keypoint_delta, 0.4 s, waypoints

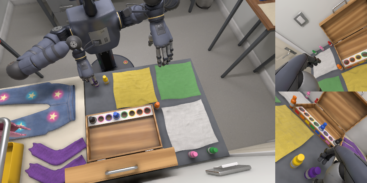R -269 776 441, 0 100 0, 37 0 -93, 44, tips 15 17 125, 24 76 126, 6 76 126, -10 40 66, -22 39 59. L 72 529 422, 0 100 0, -37 0 93, 96, tips 15 12 123, 21 -106 124, 4 -106 125, -13 -107 122, -28 -104 102. Base. Camera 863, -1 91 42, 100 1 0

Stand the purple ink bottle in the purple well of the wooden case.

R500515500499500503502500495t500500500m500500500r500500500l501500499 L500500500
